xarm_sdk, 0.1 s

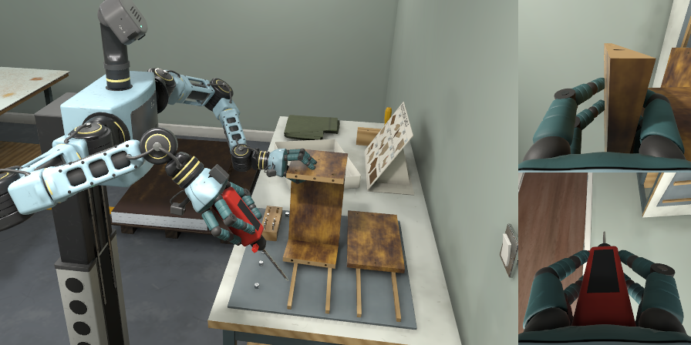R 460 -441 510, 74 -6 -67, 9 100 0, 35, tips 19 -26 129, 19 25 130, -19 25 130, -19 -25 130. L 560 193 345, 100 -7 -2, -2 2 -100, 9, tips 18 21 129, 19 -4 129, -19 -4 129, -19 21 130. Base. Camera 597 -1281 1044, -12 89 -44, 99 14 1
right.set_servo_cartesian([459.8, -441.1, 510.3, 179.7, 48.0, 174.7])
right.set_gripper_position(265)
right.move_thumb(19.0, -26.4, 129.1)
right.move_index(18.6, 24.6, 129.6)
right.move_middle(-18.6, 25.0, 130.0)
right.move_ring(-18.6, -24.8, 129.8)
left.set_servo_cartesian([560.4, 192.7, 344.9, -91.0, 1.1, -93.8])
left.set_gripper_position(66)
left.move_thumb(17.6, 20.7, 129.2)
left.move_index(18.6, -4.1, 129.5)
left.move_middle(-18.6, -4.0, 129.3)
left.move_ring(-18.6, 20.8, 130.1)
base.move(0.0, 0.0, 0.0)

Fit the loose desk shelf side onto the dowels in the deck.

right.set_servo_cartesian([460.1, -440.3, 511.2, 179.7, 47.8, 174.8])
right.set_gripper_position(151)
right.move_thumb(18.8, 3.7, 117.0)
right.move_index(18.6, -21.4, 98.6)
right.move_middle(-17.6, -19.1, 103.1)
right.move_ring(-17.6, 20.2, 100.8)
left.set_servo_cartesian([558.7, 192.8, 325.0, -91.9, 1.2, -94.0])
left.set_gripper_position(0)
left.move_thumb(17.9, -10.3, 112.5)
left.move_index(18.6, 37.4, 88.2)
left.move_middle(-18.6, 37.0, 88.3)
left.move_ring(-18.6, -25.2, 96.1)
base.move(0.0, -0.1, 0.0)
